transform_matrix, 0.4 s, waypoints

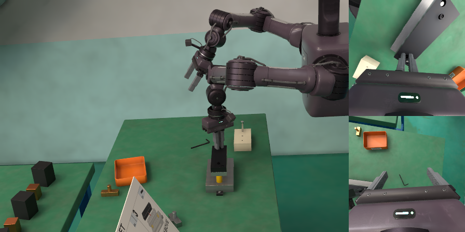R 571 -200 285, 56 3 -83, 20 -97 10, 110. L 457 33 110, 0 0 -100, 85 53 0, 9. Base. Camera 363 1847 1053, 13 -91 -41, -99 -10 -9
right matrix: 0.804 0.202 0.559 0.571 0.223 -0.974 0.032 -0.200 0.551 0.099 -0.828 0.285; gripper: 0.110
left matrix: -0.533 0.846 0.004 0.457 0.846 0.533 -0.001 0.033 -0.003 0.003 -1.000 0.110; gripper: 0.009
base: 0.000 0.000 0.000

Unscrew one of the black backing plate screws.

right matrix: 0.804 0.202 0.559 0.571 0.223 -0.974 0.032 -0.201 0.551 0.099 -0.829 0.285
left matrix: -0.949 0.315 -0.002 0.456 0.315 0.949 0.000 0.033 0.002 -0.001 -1.000 0.109; gripper: 0.024
